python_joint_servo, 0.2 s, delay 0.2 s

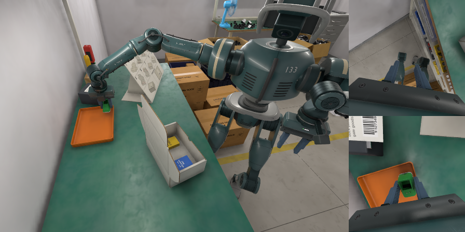R joints -49 111 10 55 -63 71 -65, 355 -699 58, -12 -10 -99, -61 80 -1, 36. L joints 100 41 -83 124 -76 97 -96, 341 124 184, -1 0 -100, 0 -100 0, 40. Torso joints 332. Base. Camera 846 -71 632, -68 -32 -66, -45 89 3
right.servo_j([-0.849, 1.935, 0.179, 0.965, -1.094, 1.235, -1.138])
right.gripper.move(0.036)
left.servo_j([1.745, 0.713, -1.453, 2.158, -1.321, 1.693, -1.671])
left.gripper.move(0.040)
torso.move(0.332)
base.move(0.000, 0.000, 0.000)

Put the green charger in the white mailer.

right.servo_j([-0.255, 1.836, -0.052, 1.306, -1.369, 1.429, -1.015])
right.gripper.move(0.031)
left.servo_j([1.743, 0.714, -1.455, 2.159, -1.324, 1.691, -1.671])
torso.move(0.333)
